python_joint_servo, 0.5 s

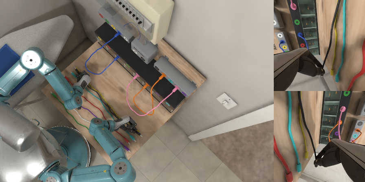R joints 124 42 -128 132 37 -104 68, 505 -314 59, 11 -79 -61, 99 11 4, 0, tips 14 40 126, 16 56 127, 6 44 68. L joints 123 2 -120 110 63 -107 82, 508 119 59, 12 78 -61, -99 12 -4, 0, tips 14 -40 125, 16 -56 127, 6 -44 68. Torso joints 192. Base. Camera 419 -418 1486, 17 17 -97, 71 -71 0
right.servo_j([2.164, 0.733, -2.229, 2.306, 0.653, -1.814, 1.193])
right.gripper.move(0.000)
right.move_thumb(0.014, 0.040, 0.126)
right.move_index(0.016, 0.056, 0.127)
right.move_middle(0.006, 0.044, 0.068)
left.servo_j([2.147, 0.030, -2.099, 1.920, 1.093, -1.870, 1.424])
left.gripper.move(0.000)
left.move_thumb(0.014, -0.040, 0.125)
left.move_index(0.016, -0.056, 0.127)
left.move_middle(0.006, -0.044, 0.068)
torso.move(0.192)
base.move(0.000, 0.000, 0.000)

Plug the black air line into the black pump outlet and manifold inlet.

right.servo_j([2.165, 0.733, -2.229, 2.304, 0.655, -1.813, 1.190])
right.move_thumb(0.016, 0.052, 0.121)
right.move_index(0.019, 0.043, 0.123)
right.move_middle(0.006, 0.044, 0.064)
left.servo_j([2.147, 0.028, -2.098, 1.917, 1.095, -1.870, 1.422])
left.move_thumb(0.016, -0.050, 0.122)
left.move_index(0.018, -0.044, 0.124)
